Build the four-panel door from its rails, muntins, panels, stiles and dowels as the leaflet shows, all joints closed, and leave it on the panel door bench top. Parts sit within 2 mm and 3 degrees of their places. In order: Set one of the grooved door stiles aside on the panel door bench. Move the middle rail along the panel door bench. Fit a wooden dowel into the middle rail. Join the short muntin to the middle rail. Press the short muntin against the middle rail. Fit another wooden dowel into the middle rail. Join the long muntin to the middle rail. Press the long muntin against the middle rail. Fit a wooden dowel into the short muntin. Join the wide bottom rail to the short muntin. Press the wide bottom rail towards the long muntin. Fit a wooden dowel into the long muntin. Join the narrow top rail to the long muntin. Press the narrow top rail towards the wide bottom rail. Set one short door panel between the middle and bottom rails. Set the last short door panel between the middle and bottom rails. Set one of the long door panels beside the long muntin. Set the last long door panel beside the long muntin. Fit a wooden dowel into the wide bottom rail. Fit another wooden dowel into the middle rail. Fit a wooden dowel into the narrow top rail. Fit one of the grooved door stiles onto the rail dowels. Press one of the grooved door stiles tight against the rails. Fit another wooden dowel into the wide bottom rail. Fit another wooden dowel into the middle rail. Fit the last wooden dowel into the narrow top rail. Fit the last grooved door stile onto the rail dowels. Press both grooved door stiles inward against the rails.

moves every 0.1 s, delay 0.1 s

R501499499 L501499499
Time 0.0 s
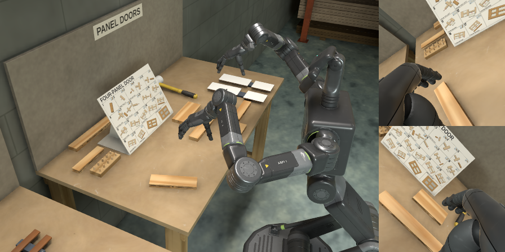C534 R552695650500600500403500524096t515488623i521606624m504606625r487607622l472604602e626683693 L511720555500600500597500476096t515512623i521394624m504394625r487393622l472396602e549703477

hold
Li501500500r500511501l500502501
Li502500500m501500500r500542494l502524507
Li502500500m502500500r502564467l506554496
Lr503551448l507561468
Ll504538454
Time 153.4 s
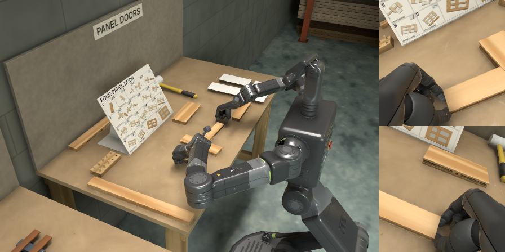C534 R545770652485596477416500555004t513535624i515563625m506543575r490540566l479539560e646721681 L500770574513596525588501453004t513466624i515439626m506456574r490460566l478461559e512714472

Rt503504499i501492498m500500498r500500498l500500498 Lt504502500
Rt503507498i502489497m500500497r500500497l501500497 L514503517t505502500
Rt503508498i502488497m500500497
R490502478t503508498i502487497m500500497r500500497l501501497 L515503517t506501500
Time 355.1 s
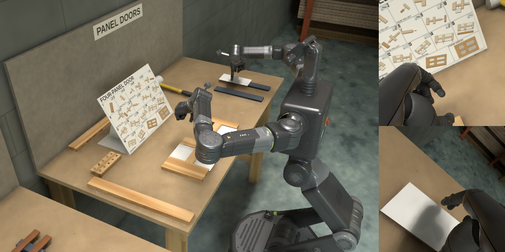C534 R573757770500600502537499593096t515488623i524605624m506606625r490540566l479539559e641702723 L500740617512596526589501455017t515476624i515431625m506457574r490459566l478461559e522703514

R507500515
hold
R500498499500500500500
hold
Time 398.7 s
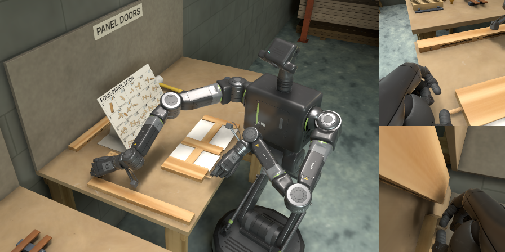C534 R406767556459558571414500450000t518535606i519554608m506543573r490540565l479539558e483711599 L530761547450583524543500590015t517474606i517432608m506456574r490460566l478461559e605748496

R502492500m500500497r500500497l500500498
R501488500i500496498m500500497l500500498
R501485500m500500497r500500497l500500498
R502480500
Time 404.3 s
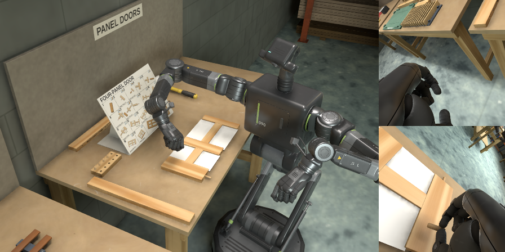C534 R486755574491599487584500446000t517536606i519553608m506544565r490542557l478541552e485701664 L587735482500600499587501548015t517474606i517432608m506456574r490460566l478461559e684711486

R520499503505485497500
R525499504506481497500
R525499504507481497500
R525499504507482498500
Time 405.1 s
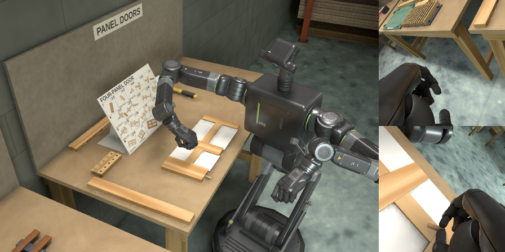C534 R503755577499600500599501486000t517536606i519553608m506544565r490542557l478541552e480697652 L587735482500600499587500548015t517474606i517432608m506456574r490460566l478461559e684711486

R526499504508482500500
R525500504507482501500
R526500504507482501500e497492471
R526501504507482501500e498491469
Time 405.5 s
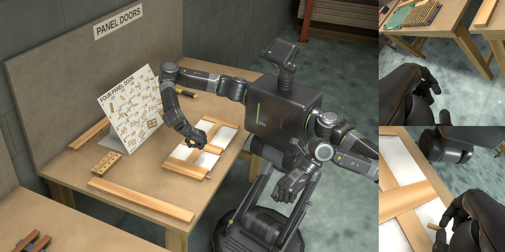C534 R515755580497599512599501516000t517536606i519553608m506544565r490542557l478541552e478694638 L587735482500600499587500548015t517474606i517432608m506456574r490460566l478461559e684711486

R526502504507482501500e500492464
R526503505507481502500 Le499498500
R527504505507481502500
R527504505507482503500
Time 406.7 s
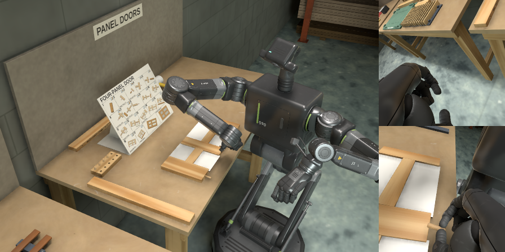C534 R546761586465591524558501581000t517536606i519553608m506544565r490542557l478541552e492690586 L588735482500600499587500548015t517474606i517432608m506456574r490460566l478461559e684710486

R513515506503489503500
R505520505501494502500t501504498i501497499e511511482
R499523505500497501500
R496521504e499520498
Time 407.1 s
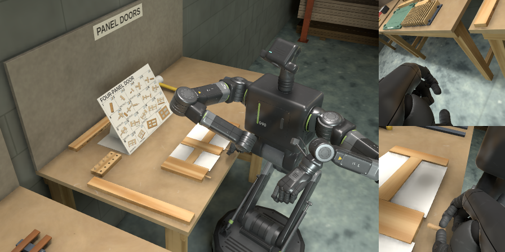C534 R550767588458588522546500589000t517536606i519554608m506544565r490542557l478541552e497694577 L588735482500600499587501548015t517474606i517432608m506456574r490460566l478461559e684710486

R496516503e495524503
R497509502e495517504
hold
hold
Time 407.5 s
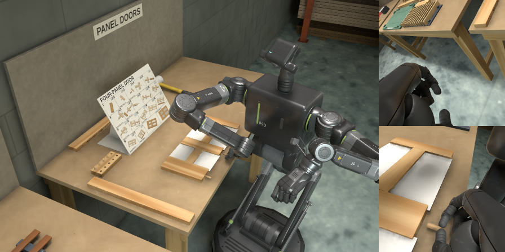C534 R549774589458588522546500589000t518536606i519554609m506544565r490542557l478541552e496702578 L587735482500600499587501548015t517474606i517432608m506456574r490460566l478461559e684711486

hold
hold
hold
R499499502 L498499503
hold
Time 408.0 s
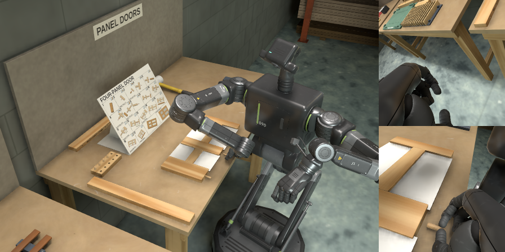C534 R549774589458588522546500589000t518536606i519554609m506544565r490542557l478541552e496702578 L588735482500600499587501548015t517474606i517432608m506456574r490460566l478461559e684711486

hold
hold
R499499502
R497499503500499500500
R496499503
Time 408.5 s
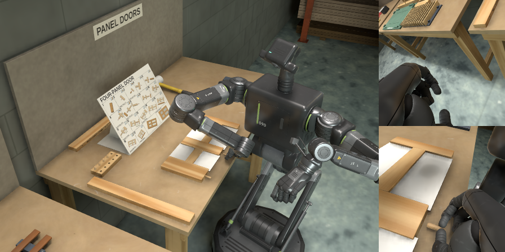C534 R549774589458588522546500589000t518536606i519554609m506544565r490542557l478541552e495702578 L587735482500600499588501548015t517474606i517432608m506456574r490460566l478461559e683711485

R496499503501499500500
R496499502
R497499502
R497499502
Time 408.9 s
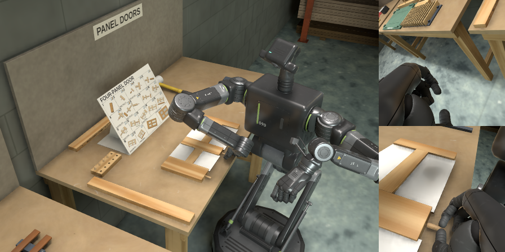C534 R547774590457588522544499590000t518536606i519554609m506544565r490542557l478541552e495702579 L587735482500600499587501548015t517474606i517432608m506456574r490460566l478461559e683711485

R497499503
R497500503
R497500502
R498500502
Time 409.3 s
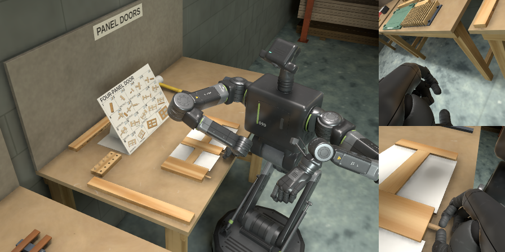C534 R546774590457588522545499590000t518536606i520553608m506544565r490542557l478541552e494701580 L587735482500600499587501548015t517474606i517432608m506456574r490460566l478461559e683711485

hold
hold
R501501501
R503501500
R504500499
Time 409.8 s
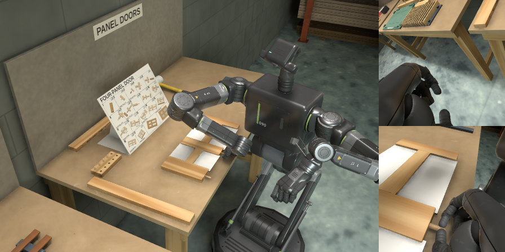C534 R546774590457588522544499590000t518536606i520553608m506544565r490542557l478541552e494701580 L587735482500600499587501548015t517474606i517432608m506456574r490460566l478461559e683711485

R505500499
hold
hold
Rt501505498i500496498
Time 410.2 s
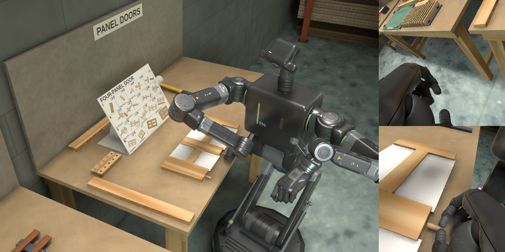C534 R548774590457588522544499590000t518536606i519553609m506544565r490542557l478541552e495702579 L587735482500600499587501548015t517474606i517432608m506456574r490460566l478461559e683711485

hold
hold
R498499501
R497499502
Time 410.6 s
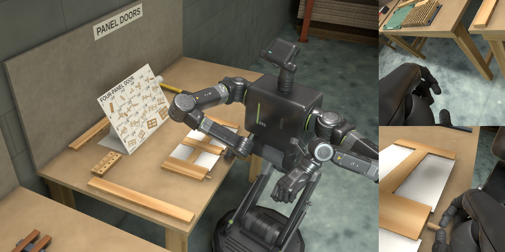C534 R548774590457588522544499590000t518536606i519554609m506544565r490542557l478541552e495702579 L587735482500600499587501548015t517474606i517432608m506456574r490460566l478461559e683711485

R495500503500500501500
R495500503
R496500502
R497500503
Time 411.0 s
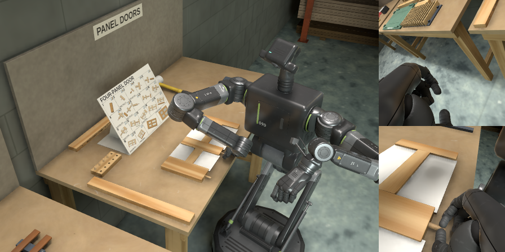C534 R546774590457587522545500590000t518536606i519553608m506544565r490542557l478541552e494702580 L587735482500600499587501548015t517474606i517432608m506456574r490460566l478461559e683711485

R496500503
R495500503
R495501503
R496501503
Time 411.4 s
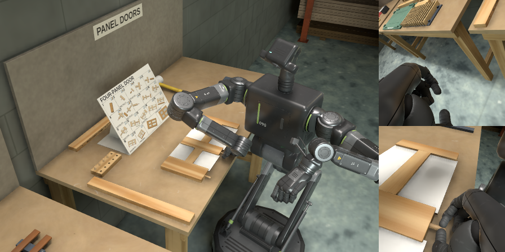C534 R545773590457587522545500590000t518536606i519553608m506544565r490542557l478541552e493701581 L587735482500600499587501548015t517474606i517432608m506456574r490460566l478461559e683711485

R497500503
hold
hold
hold
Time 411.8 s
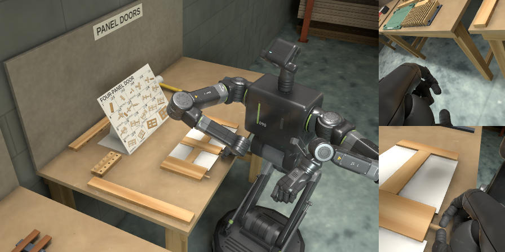C534 R544773591457587522545500589000t518536606i519553608m506544565r490542557l478541552e493701582 L587735482500600499587501548015t517474606i517432608m506456574r490460566l478461559e683711485

R500501501
R502501500
R504501499
R504500499
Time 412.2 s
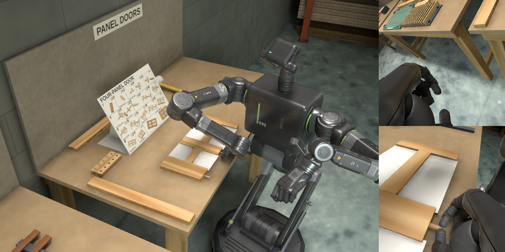C534 R545774591456587522544500590000t519536606i519553608m506544565r490542557l478541552e493701581 L587735482500600499587501548015t517474606i517432608m506456574r490460566l478461559e683711485

hold
Rt499504498
hold
hold
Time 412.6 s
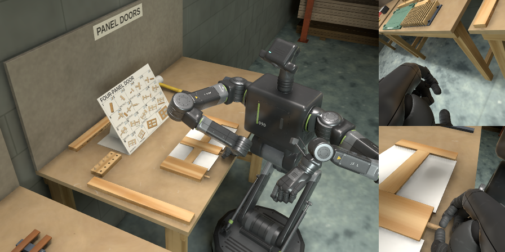C534 R546774590457587522545500590000t519536606i519553608m506544565r490542557l478541552e494702580 L587735482500600499587500548015t517474606i517432608m506456574r490460566l478461559e683711486

hold
R500501501
R498502502499499500500
R497502503
R496502504500499501500
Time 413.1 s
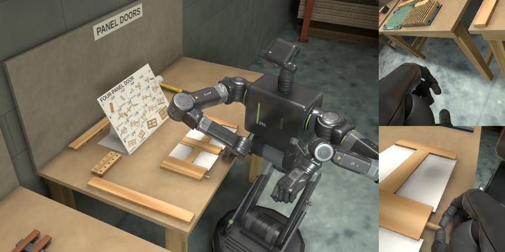C534 R546774590457588521544500590000t519536606i519553608m506544565r490542557l478541552e494702580 L587735482500600499587501548015t517474606i517432608m506456574r490460566l478461559e683711486

R496502504
R495501504
R494501504
R494501504
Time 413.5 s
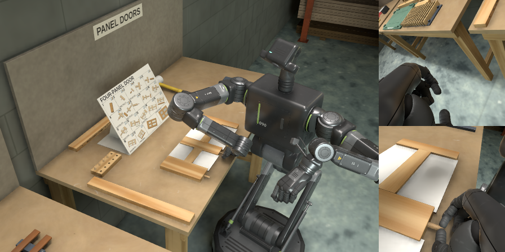C534 R545774591456587521543500590000t518536605i519553608m506544565r490542557l478541552e493702581 L587735482500600499587501548015t517474606i517432608m506456574r490460566l478461559e683711485

R495501504
R495501504
hold
hold
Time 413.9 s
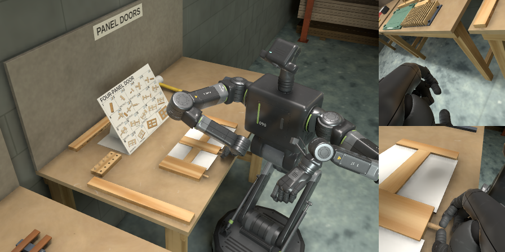C534 R544774592456587521544500590000t518536606i519553608m506544565r490542557l478541552e492701582 L587735482500600499587501548015t517474606i517432608m506456574r490460566l478461559e683711485

hold
R499502501
R501502500
R503501499
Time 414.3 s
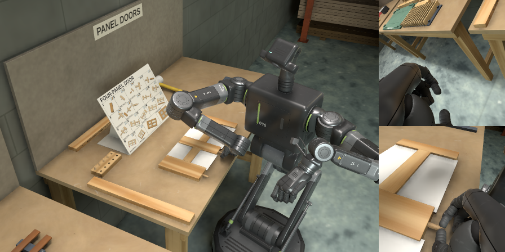C534 R544774592456587521543500590000t518536605i519553608m506544565r490542557l478541552e492701582 L587735482500600499587501548015t517474606i517432608m506456574r490460566l478461559e683711485

R503501499
hold
R501500501t498503499i500498499l500500501
Rt498502499m500500502r500500501e500497499
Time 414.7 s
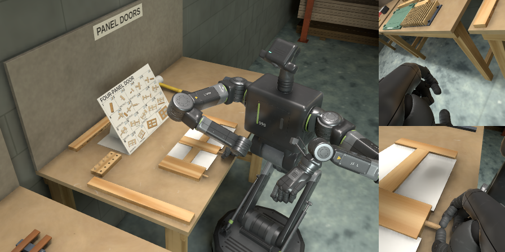C534 R545774591456587521543500590000t519537606i519552608m506544565r490542557l478541552e493702581 L587735482500600499587501548015t517474606i517432608m506456574r490460566l478461559e683711485

Rt499502499r500500502l501500502
Rm500500503
Rr500499502
R499499501
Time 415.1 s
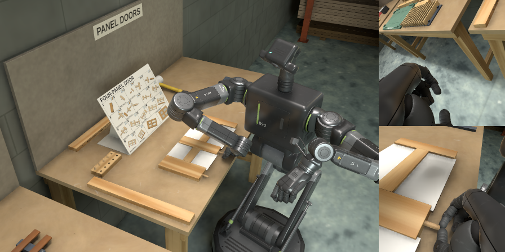C534 R545774591456587521543500590000t516538605i519552608m506544567r490542559l479541554e494701580 L587735482500600499587501548015t517474606i517432608m506456574r490460566l478461559e683711485

R497499501l500499501
R496498502500499499500
R494498503
R494497503500499500500t502502499
R495497502
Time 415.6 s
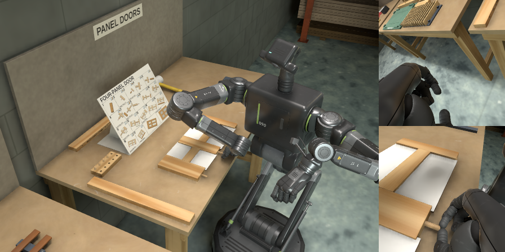C534 R543774591456587521543500590000t516537606i519552608m506544568r490541560l478540555e492701582 L587735482500600499587501548015t517474606i517432608m506456574r490460566l478461559e683711485

R496498502500499500500i500498499
R497498502t502503499
R497499503i501497499m500500499r500501499l500501499
R497499503t502504498i501496498r500501498
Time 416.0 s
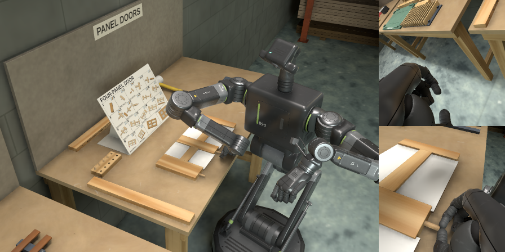C534 R542774592456587521542500591000t516537606i519552608m506544568r490541560l478540555e492701583 L587735482500600499587501548015t517474606i517432608m506456574r490460566l478461559e683711485

R496499503m500500498l500501498
R496499502t502505498r500501498
R497499502
Rm500501499
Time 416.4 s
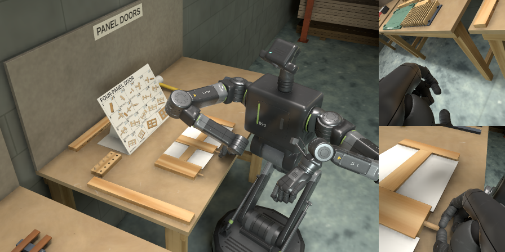C534 R541774592456587520542500591000t517537606i519552608m506544566r490542558l478541553e491700584 L587735482500600499587501548015t517474606i517432608m506456574r490460566l478461559e683711485

hold
hold
R501499500
R503499500
R505499499
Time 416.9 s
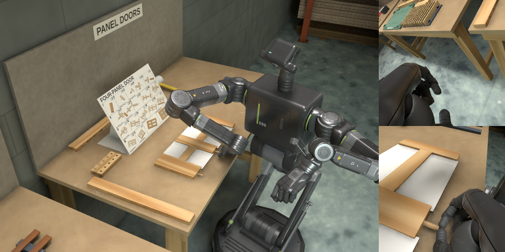C534 R541774592456587520542500591000t518538607i519552608m506545565r490543558l478541553e491700584 L587735482500600499587501548015t517474606i517432608m506456574r490460566l478461559e683711485

R505499499500500500500
R503499499i501496498
Rt500503499
hold
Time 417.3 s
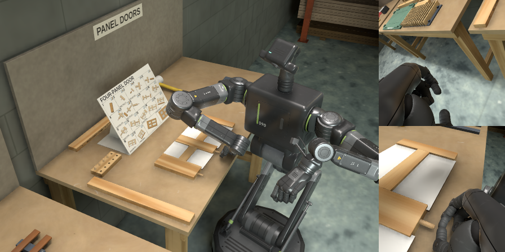C534 R543773592456587521542500591000t518539606i520550608m506545565r490543558l478541553e492701582 L587735482500600500587501548015t517474606i517432608m506456574r490460566l478461559e683711485

hold
Ri500497498
hold
R499499501r500500499l501500499
Rt500502500i500498499m500499501r500499500l501500500
R500499501t500502499m500499502r500499501l501500501
R501496500t500501499i500499499r500499502l500499502
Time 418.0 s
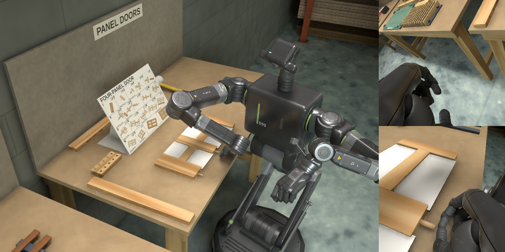C534 R542773592456587521542500591000t518539606i520550608m506545565r490542557l479541552e492701583 L587735482500600499587501548015t517474606i517432608m506456574r490460566l478461559e683711485

R502491500m500500502r500500502
R504483499
R505475498l500500501
R502472498499503499500t500500499i500501500m500500501r500500501
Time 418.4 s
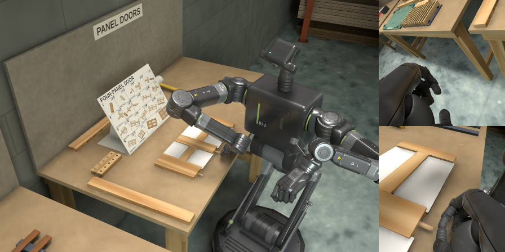C534 R543770591456587520542500591000t518539606i520551608m506544567r490542560l478540554e492699582 L587735482500600499587501548015t517474606i517432608m506456574r490460566l478461559e683711485

R497473498499506498500t500495502i499507500m500499504r500499503l501499502
R490479499498511497500t500491501i498513500m500500506r500499505l501498503e487486527
R483485499498515496500t500490502i498512500r500499505l501499503e482490537
R479490499497517495500m500500502r500499503l500500502e479495545
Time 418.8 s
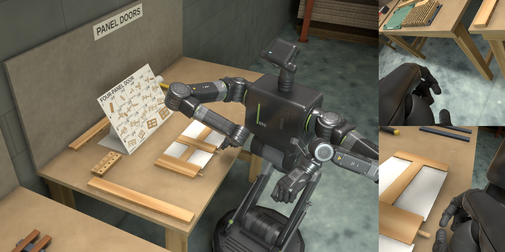C534 R543760590460589522549500587000t518535607i519557608m506543571r490541563l479539556e489692589 L587735482500600500587501548015t517474606i517432608m506456574r490460566l478461559e683711485

R477492499496518495500t500498499m500500501e482497546
R477492499495519495500t500500499l500500501
R477493500495519496500l500500501
R477493500495519496500l500500501
